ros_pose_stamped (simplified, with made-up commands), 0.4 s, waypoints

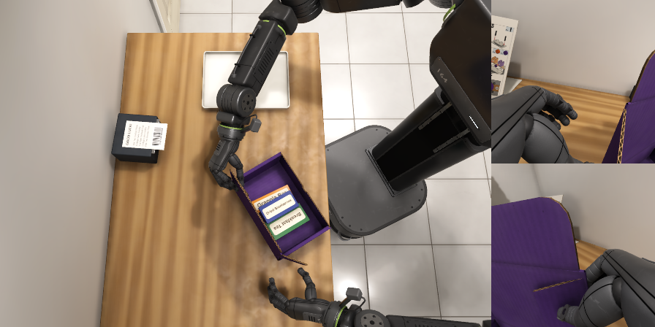R 609 -68 174, -9 78 -61, 99 15 5, 1, tips 12 27 104, 17 41 105, 4 40 105, -11 40 101, -23 40 91. L 595 170 176, -3 -79 -61, -99 9 -5, 55, tips 13 -5 104, 18 -73 105, 4 -74 105, -11 -74 102, -23 -76 92. Base. Camera 666 109 1056, -11 -24 -96, -90 43 0
right_pose: {position: {x: 0.6088, y: -0.0676, z: 0.1742}, orientation: {x: -0.578, y: -0.688, z: -0.304, w: 0.317}}
right_gripper: {position: 0.0012}
right_thumb: {thumb_x: 0.0120, thumb_y: 0.0268, thumb_z: 0.1044}
right_index: {index_x: 0.0175, index_y: 0.0410, index_z: 0.1051}
right_middle: {middle_x: 0.0040, middle_y: 0.0402, middle_z: 0.1047}
right_ring: {ring_x: -0.0107, ring_y: 0.0396, ring_z: 0.1010}
right_little: {little_x: -0.0226, little_y: 0.0397, little_z: 0.0915}
left_pose: {position: {x: 0.5953, y: 0.1699, z: 0.1760}, orientation: {x: 0.598, y: -0.670, z: 0.315, w: 0.307}}
left_gripper: {position: 0.0554}
left_thumb: {thumb_x: 0.0126, thumb_y: -0.0054, thumb_z: 0.1041}
left_index: {index_x: 0.0178, index_y: -0.0732, index_z: 0.1054}
left_middle: {middle_x: 0.0037, middle_y: -0.0736, middle_z: 0.1052}
left_ring: {ring_x: -0.0108, ring_y: -0.0741, ring_z: 0.1024}
left_little: {little_x: -0.0232, little_y: -0.0756, little_z: 0.0915}
base: {forward: 0.0000, left: 0.0000, turn_left: 0.000}

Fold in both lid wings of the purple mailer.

right_pose: {position: {x: 0.6184, y: -0.0783, z: 0.1739}, orientation: {x: -0.608, y: -0.662, z: -0.318, w: 0.300}}
right_gripper: {position: 0.0000}
right_thumb: {thumb_x: 0.0130, thumb_y: 0.0528, thumb_z: 0.0934}
right_index: {index_x: 0.0156, index_y: 0.0262, index_z: 0.0982}
right_middle: {middle_x: 0.0041, middle_y: 0.0312, middle_z: 0.0988}
right_ring: {ring_x: -0.0096, ring_y: 0.0377, ring_z: 0.1003}
right_little: {little_x: -0.0226, little_y: 0.0396, little_z: 0.0915}
left_pose: {position: {x: 0.6257, y: 0.1608, z: 0.1764}, orientation: {x: 0.570, y: -0.693, z: 0.301, w: 0.322}}
left_gripper: {position: 0.0556}
left_thumb: {thumb_x: 0.0125, thumb_y: -0.0054, thumb_z: 0.1041}
left_index: {index_x: 0.0178, index_y: -0.0734, index_z: 0.1054}
left_middle: {middle_x: 0.0037, middle_y: -0.0737, middle_z: 0.1052}
left_ring: {ring_x: -0.0108, ring_y: -0.0743, ring_z: 0.1024}
left_little: {little_x: -0.0231, little_y: -0.0757, little_z: 0.0918}
base: {forward: 0.0001, left: 0.0000, turn_left: 0.000}
